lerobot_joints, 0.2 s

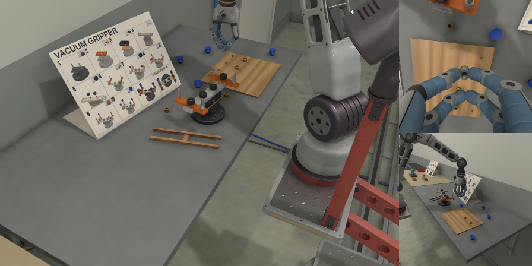R joints 32 22 99 -1 59 -40, 750 -293 168, 0 -1 -100, 99 14 0, 8, tips 19 -13 147, 18 11 147, -18 6 146, -18 -6 146. Torso joints 379. Base. Camera 270 809 750, 36 -67 -65, -88 -47 0
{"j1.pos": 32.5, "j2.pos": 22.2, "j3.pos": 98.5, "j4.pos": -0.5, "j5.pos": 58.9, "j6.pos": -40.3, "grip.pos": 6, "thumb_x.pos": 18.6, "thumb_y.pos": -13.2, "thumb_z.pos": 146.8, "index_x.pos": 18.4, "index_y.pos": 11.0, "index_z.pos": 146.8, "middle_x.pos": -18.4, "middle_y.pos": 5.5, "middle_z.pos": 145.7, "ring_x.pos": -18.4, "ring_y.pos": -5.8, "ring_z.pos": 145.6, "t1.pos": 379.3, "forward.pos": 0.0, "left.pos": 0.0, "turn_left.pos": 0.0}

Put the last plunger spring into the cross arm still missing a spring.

{"j1.pos": 26.4, "j2.pos": 19.0, "j3.pos": 102.3, "j4.pos": -0.3, "j5.pos": 58.7, "j6.pos": -35.9, "grip.pos": 0, "thumb_x.pos": 18.6, "thumb_y.pos": -2.5, "thumb_z.pos": 142.9, "index_x.pos": 18.4, "index_y.pos": -4.2, "index_z.pos": 139.8, "middle_x.pos": -18.4, "middle_y.pos": -5.6, "middle_z.pos": 140.7, "ring_x.pos": -18.4, "ring_y.pos": 5.4, "ring_z.pos": 140.7, "t1.pos": 379.3, "forward.pos": 0.0, "left.pos": -0.2, "turn_left.pos": 0.0}
